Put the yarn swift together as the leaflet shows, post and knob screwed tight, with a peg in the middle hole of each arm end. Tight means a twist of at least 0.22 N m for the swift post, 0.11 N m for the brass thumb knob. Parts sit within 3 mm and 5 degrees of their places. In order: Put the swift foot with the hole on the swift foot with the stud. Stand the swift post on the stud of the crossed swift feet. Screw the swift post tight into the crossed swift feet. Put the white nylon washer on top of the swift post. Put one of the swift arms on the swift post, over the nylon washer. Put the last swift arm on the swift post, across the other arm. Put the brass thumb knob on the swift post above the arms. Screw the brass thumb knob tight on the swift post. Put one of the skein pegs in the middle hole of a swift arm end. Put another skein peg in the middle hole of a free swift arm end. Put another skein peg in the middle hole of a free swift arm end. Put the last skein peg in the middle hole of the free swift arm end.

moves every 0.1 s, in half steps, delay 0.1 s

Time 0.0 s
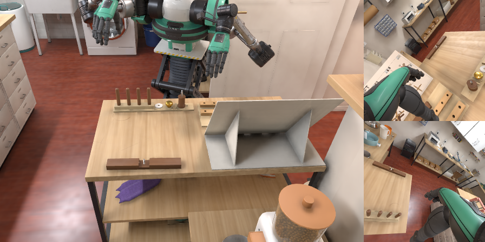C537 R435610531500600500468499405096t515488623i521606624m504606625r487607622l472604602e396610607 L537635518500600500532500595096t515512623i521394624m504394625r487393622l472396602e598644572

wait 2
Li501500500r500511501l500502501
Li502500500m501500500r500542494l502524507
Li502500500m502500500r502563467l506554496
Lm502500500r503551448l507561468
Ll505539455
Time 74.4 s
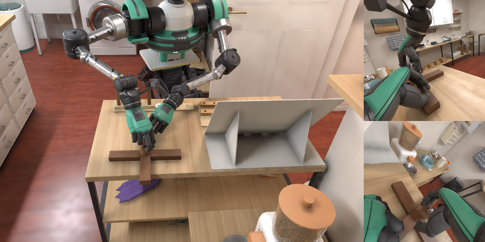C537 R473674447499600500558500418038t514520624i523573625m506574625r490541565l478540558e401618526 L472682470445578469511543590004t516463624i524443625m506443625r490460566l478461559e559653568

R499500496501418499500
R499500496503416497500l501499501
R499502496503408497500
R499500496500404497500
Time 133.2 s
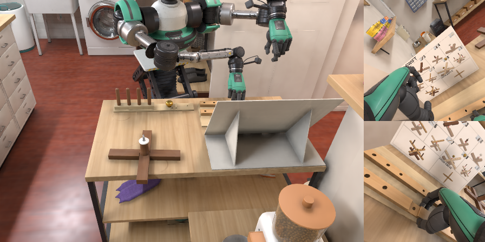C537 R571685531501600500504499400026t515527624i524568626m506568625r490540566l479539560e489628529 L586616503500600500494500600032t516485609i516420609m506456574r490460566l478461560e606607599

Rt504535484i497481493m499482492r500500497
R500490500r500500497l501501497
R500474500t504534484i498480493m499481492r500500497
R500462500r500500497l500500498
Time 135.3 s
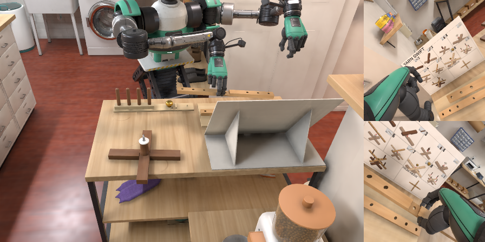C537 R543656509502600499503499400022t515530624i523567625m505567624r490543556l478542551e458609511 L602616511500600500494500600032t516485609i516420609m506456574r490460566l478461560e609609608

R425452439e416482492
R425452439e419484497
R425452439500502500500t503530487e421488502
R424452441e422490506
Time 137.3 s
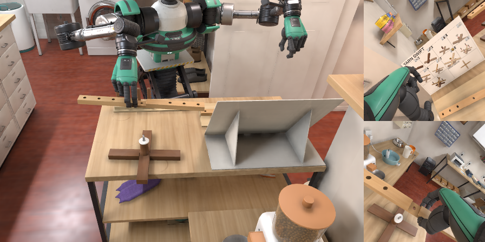C537 R466632447503600498500498400022t515530624i523567625m505567624r490543556l478542551e398608521 L602616511500600500494500600032t516485609i516420609m506456574r490460566l478461560e609609608

R500600503
R500584503t502530488e492516506
R500562500e497508503
R501534501
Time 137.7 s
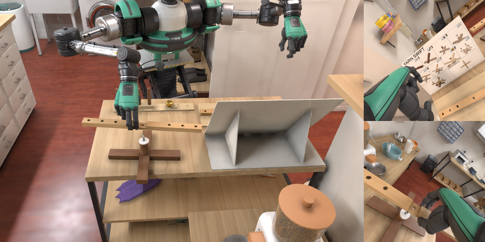C537 R466654447503600498500498400022t514530624i523567625m505567624r490543556l478542551e395614523 L602616511500600500494500600032t516485609i516420609m506456574r490460566l478461560e609609608

R500514503
hold
Ri499484494m501485494
hold
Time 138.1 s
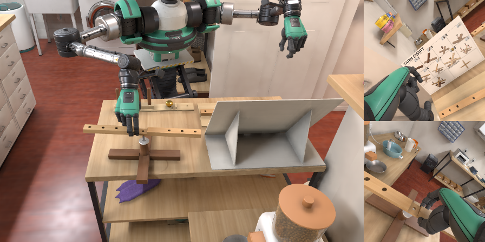C537 R466658447503600498500498400022t514529624i523566625m505567624r490543556l478542551e395615524 L602616511500600500494500600032t516485609i516420609m506456574r490460566l478461560e609609608

R500498500500502497500
R501500499501502496500
R500502497503502494500
R500504497503502494500t504530488i498486496m498486495
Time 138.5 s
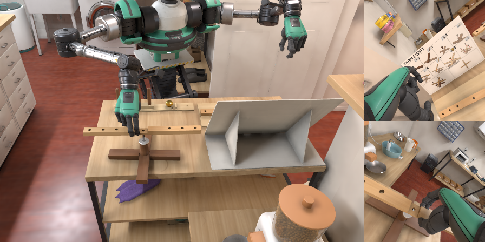C537 R466659447505600499499499400022t513529624i524565625m507567624r490543556l478542551e395615524 L602616511500600500494500600032t516485609i516420609m506456574r490460566l478461560e609609608

R499506499501500496500
R500508500
R500512500t505529488i498485495
R500520500t505529489
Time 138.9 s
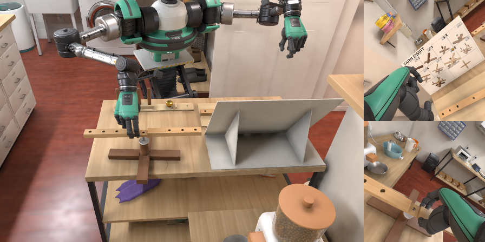C537 R466661447508600500499500400022t513529624i524566625m506567625r490543556l478542551e394616524 L602616511500600500494500600032t516485609i516420609m506456574r490460566l478461560e609609608

R499526501t505528489
R499526501
R500518500
R500508500
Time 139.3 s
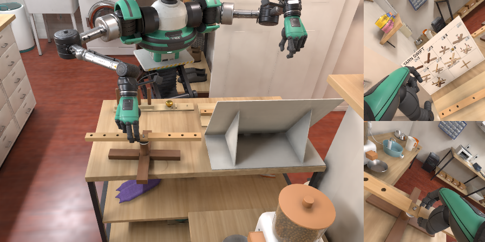C537 R466666447508600500499500400022t514529624i524566625m505567625r490543556l478542551e394617524 L602616511500600500494500600032t516485609i516420609m506456574r490460566l478461560e609609608

hold
hold
Rt502515496i499493498m500493498
Rt499500500i500499500m500499500
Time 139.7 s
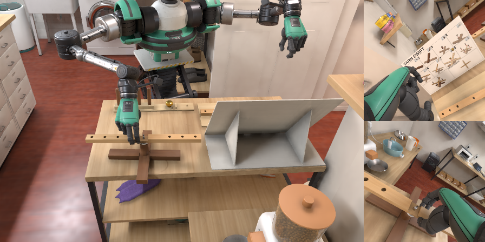C537 R466667446508600500499500400022t514529624i524566625m505567625r490543556l478542551e394617524 L602616511500600500494500600032t516485609i516420609m506456574r490460566l478461560e609609608

Rt500499500i500501500m500501500
Rt500499500i500502500m500502500
Rt500499500i500502500m500502500
Rt500498500i500503500m500503500
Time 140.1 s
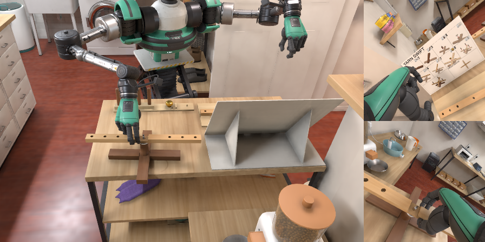C537 R466667446508600500498500400026t514527624i524568625m506568625r490543556l478542551e394617524 L602616511500600500494500600032t516485609i516420609m506456574r490460566l478461560e609609608

Rt501491500i500507500m500507500r500498504l500499503
Rt501492500i500505500r500499503
Rt501495500m501503500r500498507l501498506
Ri500501500r500500504l501499503
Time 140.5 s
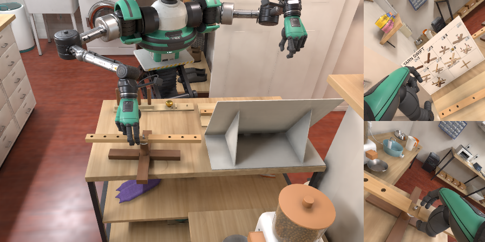C537 R466667446508600500498500400039t514520624i524574625m506575625r490542558l478541553e394617524 L602616511500600500494500600032t516485609i516420609m506456574r490460566l478461560e609609608

R503486503r500500504
R504460504r500500502l500500502
R522444515r500500502
R547442532r500500502
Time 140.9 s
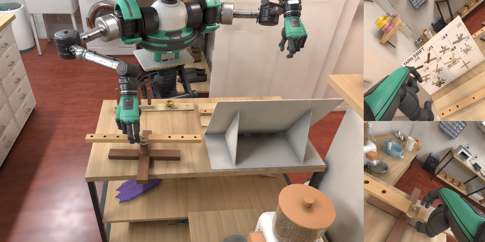C537 R467661447508600499498500400041t515519624i524575625m507575625r490541564l478539557e395616523 L602616511500600500494500600032t516485609i516420609m506456574r490460566l478461560e609609608

R569458544500498503500l501500502e529484478
R580488552r500499501
R586510558r500499501
R586516558500498503500
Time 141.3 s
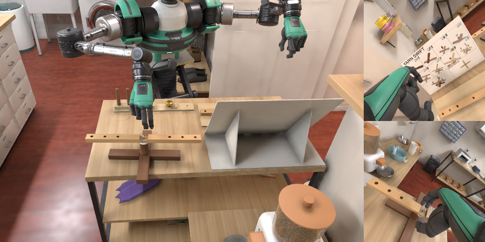C537 R480655456507600499499499400041t515519624i524575625m507575625r490541565l479539559e400614520 L602616511500600500494500600032t516485609i516420609m506456574r490460566l478461560e609609608

R586518558
R586518558e559500473
R586516558500498500500
R586516558500498503500
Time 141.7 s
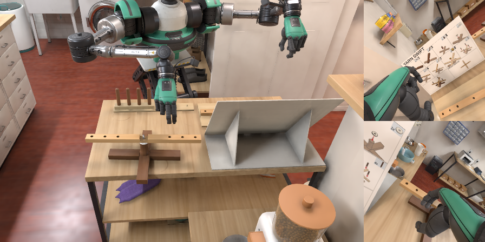C537 R499659468506600499500499400041t515519624i524575625m507575625r490540566l479539559e412615513 L602616511500600500494500600032t516485609i516420609m506456574r490460566l478461560e609609608

R586520558500498503500
R586518558e582504484
R586516558500498500500e585502490
R586516558501498501500e588506495
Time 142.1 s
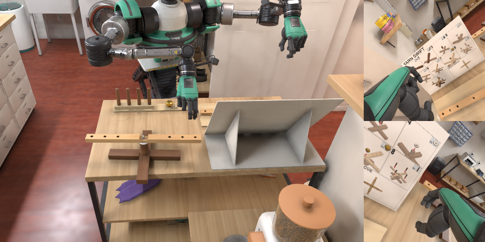C537 R518663481504600499501499400041t515519624i524575625m507575625r490540566l479539559e429616509 L602616511500600500494500600032t516485609i516420609m506456574r490460566l478461560e609609608

R586518558500498503500e591508501
R585518559e591508507
R586516558500498500500e592510514
R586516558500498500500e591510521
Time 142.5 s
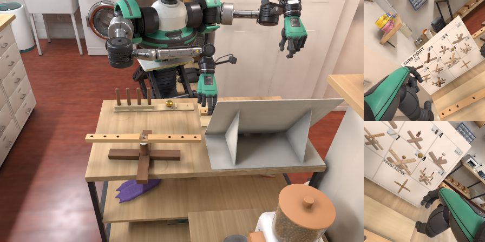C537 R537667494503600499502499400041t515519624i524575625m507575625r490540566l479539559e449618509 L602616511500600500494500600032t516485609i516420609m506456574r490460566l478461560e609609608

R585518559499498501500e590510528
R585518559499498501500e591508535
R585518556e587508542
R583516555500498500500
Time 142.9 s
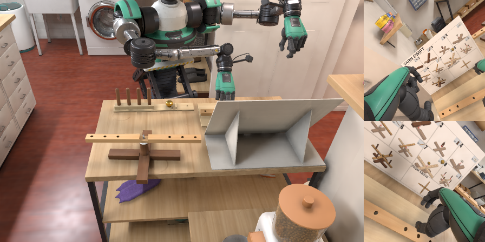C537 R558671508501600499504499400041t515519624i524575625m507575625r490540566l479539559e475620518 L602616511500600500494500600032t516485609i516420609m506456574r490460566l478461560e609609608

R565522545
R534536525
R510532507
R500516500
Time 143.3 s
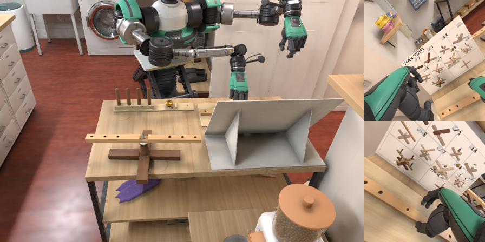C537 R569676515501600499505499400041t515519624i524575625m507575625r490540566l479539559e484623524 L603616511500600500494500600032t516485609i516420609m506456574r490460566l478461560e609609608

hold
hold
hold
R500514500
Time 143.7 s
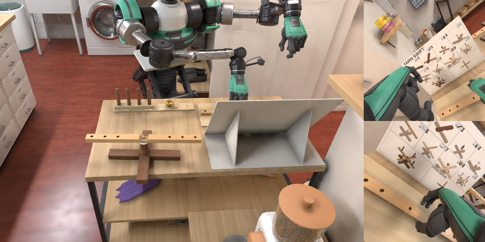C537 R570679515501600499505499400041t515519624i524575625m507575625r490540566l479539559e484624524 L602616511500600500494500600032t516485609i516420609m506456574r490460566l478461560e609609608

R499526501
R499528501
R500522500
R500512500
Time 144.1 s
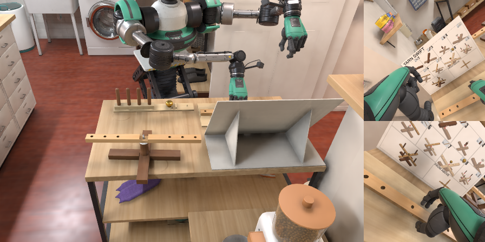C537 R570683515501600499505499400041t515519624i524575625m507575625r490540566l479539559e484626525 L602616511500600500494500600032t516485609i516420609m506456574r490460566l478461560e609609608

hold
hold
Rt500503500i500497500m500498500
Rt500509500i500492500m500492500
Rt500512500i500488500m500488500
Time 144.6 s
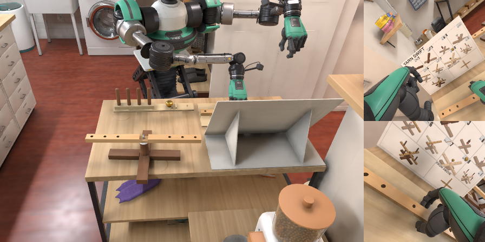C537 R570685515501600499505499400038t515520624i524573625m507574625r490540566l479539559e484627525 L602616511500600500494500600032t516485609i516420609m506456574r490460566l478461560e609609608

Rt500504500i500498500m500498500
Rt501514496i499494498m499495498r500500498l500500498
Rt503528489i498488495m499489494r500500497
R499496501t504536483i498482493m499483492l500500497
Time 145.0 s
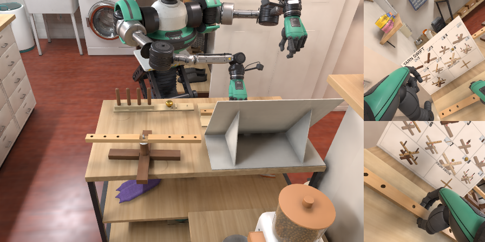C537 R570685515501600499505499400024t515529624i524567625m506568625r490540565l479539558e484627525 L602616511500600500494500600032t516485609i516420609m506456574r490460566l478461560e609609608

R499482501t504533485r500500497
R500468500t504534484i497479493m499481492r500500497l501501498
R500462500r500500497l501501498
R500464500r500500497l501501498
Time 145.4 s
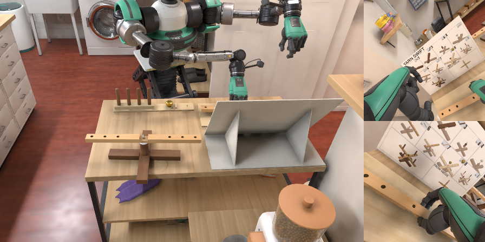C537 R570679516501600499505499400022t515530623i523567625m506567624r490540561l479540555e484625524 L602616511500600500494500600032t516485609i516420609m506456574r490460566l478461560e609609608

R500478500l500500498
Rm500483493r500501497l500500498
hold
R500498500t504533485i499480493l500501498
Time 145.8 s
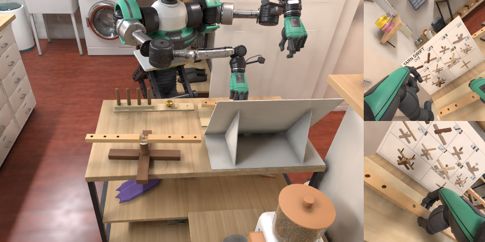C537 R570677515501600499505499400022t515530623i523567625m506567624r490541558l479540553e484624524 L602616511500600500494500600032t516485609i516420609m506456574r490460566l478461560e609609608

R500494500 L500498500
R496472499500498500500t503532486i498481494r499501499 L508486497
R490448493500496500500 L521476493
R474430478500488500500t503531487i497482494m499484494 L541484486
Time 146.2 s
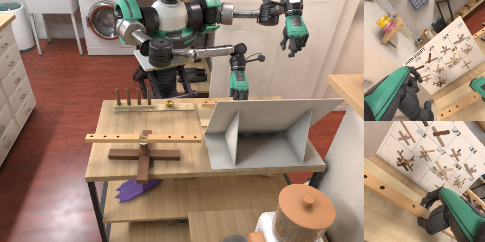C537 R569671515501600499506499400022t515530623i524566625m506567624r490542557l478541551e482622523 L605613510500600500494500600032t516485609i516420609m506456574r490460566l478461560e609608606

R454430464500478500500r500501499 L556500482
R435448449501470499500t503530488i498483494 L545512485
R427472441501466499500t503529488m500485494r500501499e390486450 L522518491
R421484438501464499500e386490460 L508512497
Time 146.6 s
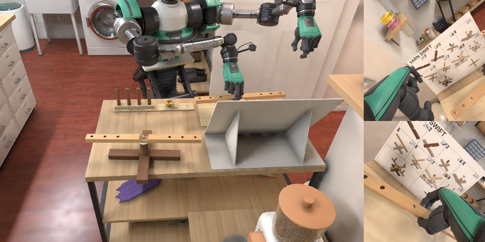C537 R558660506502600500523499403022t514530624i524566625m506567625r490542556l478541551e470618515 L614615507499600501494499600032t516485609i516420609m506456574r490460566l478461560e608607604

R421486441501464499500t503528489i497484495e383498471 L503504500
R421488441501466499500e387502482
R422490439501466499500t504528489e391502492
R424490438501464499500m498486494e394502501
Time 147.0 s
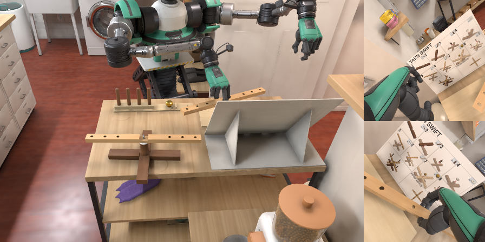C537 R541658493502600500548499412022t514529624i523566625m507567625r490543556l478541551e445617509 L614616507500600500494500600032t516485609i516420609m506456574r490460566l478461560e608608604

R422488439501464499500e401502508
R421488438501464499500e408502514
R422488439501464499500
R422488439501464499500
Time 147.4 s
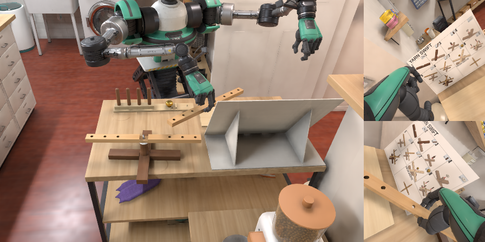C537 R524655479503600502570499429022t515529624i523566625m505566624r490543556l478541551e423617510 L614616507500600500494500600032t516485609i516420609m506456574r490460566l478461560e608608604

R422490439501464499500t503529488i499483494
R422488439501464499500
R422490439500464500500
R421490438500464500500
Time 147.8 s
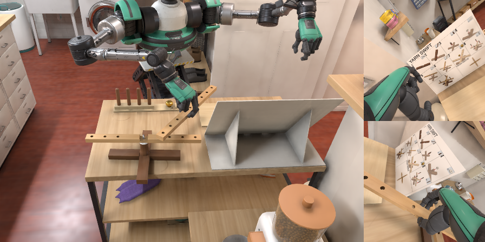C537 R507653466503600503587499450022t514529624i524566625m506566624r490543556l478541551e411618514 L614616507500600500494500600032t516485609i516420609m506456574r490460566l478461560e608608604

R422488439501464499500
R424488438501464499500e506496497
R424488438500462500500e518492493
R424488438500462500500e535494487
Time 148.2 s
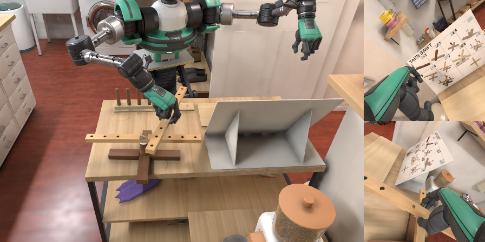C537 R490651452503600504597499475022t514529624i524566625m506566624r490543556l478541551e409619515 L614616507500600500494500600032t516485609i516420609m506456574r490460566l478461560e608608604

R427494441500464500500e548490482
R435516449500470500500
R450538460500476500500
R471546478500486500500
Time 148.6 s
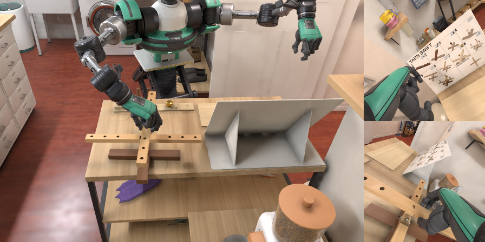C537 R475653441502600505600498500022t514529624i524566625m506566624r490543556l478541551e418617511 L614616507500600500494500600032t516485609i516420609m506456574r490460566l478461560e608608604

R489542495
R497524500
R499506501500500503500
hold
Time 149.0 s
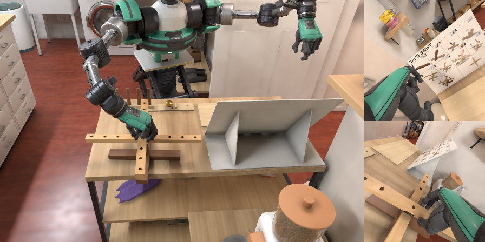C537 R472660439502600506600498504022t514529624i524566625m506566624r490543556l478541551e423620510 L614616507500600500494500600032t516485609i516420609m506456574r490460566l478461560e608608604

hold
R501502499500504500500
R501504499500506500500
R501504501503506500500
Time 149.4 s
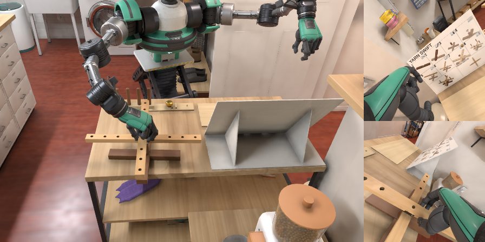C537 R472661438501600506600498502022t514529624i524566625m506566624r490543556l478541551e423620510 L614616507500600500494500600032t516485609i516420609m506456574r490460566l478461560e608608604

R501504501503506500500
R501508501
R500510500
R500512500
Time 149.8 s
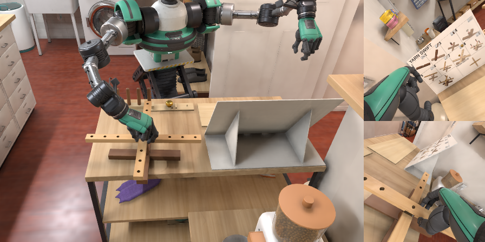C537 R473662439502600507600499499022t514529624i524566625m506566624r490543556l478541551e422621511 L614616507500600500494500600032t516485609i516420609m506456574r490460566l478461560e608608604

R499516501
R499518501
R499516501
R500508500
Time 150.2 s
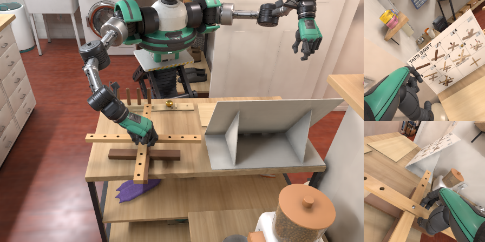C537 R473666439502600507600499499022t514529624i524566625m506566624r490543556l478541551e422622511 L614616507500600500494500600032t516485609i516420609m506456574r490460566l478461560e608608604

hold
hold
R500500500t505530488i497483494
Rt503523492i498487496m500489496
